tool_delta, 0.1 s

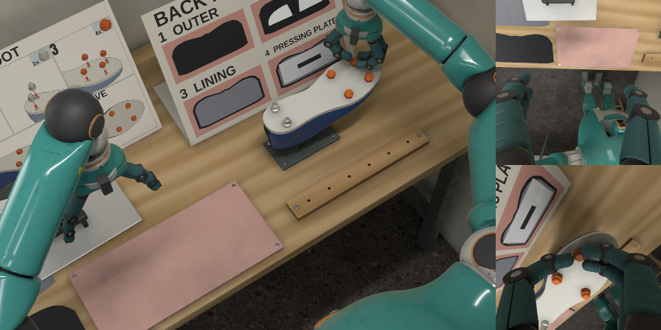R 169 1244 1000, 0 100 0, 95 0 -31, 9, tips 0 -14 130, 12 11 131, -12 12 133. L -246 1029 560, 0 100 0, 86 0 52, 126, tips 0 75 145, 12 -74 147, -12 -74 147. Base. Camera 1386, -3 85 52, 100 4 0

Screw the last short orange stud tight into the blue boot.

R500500499500500461509t500495500i500506500m500505499 L500500500 B500500500
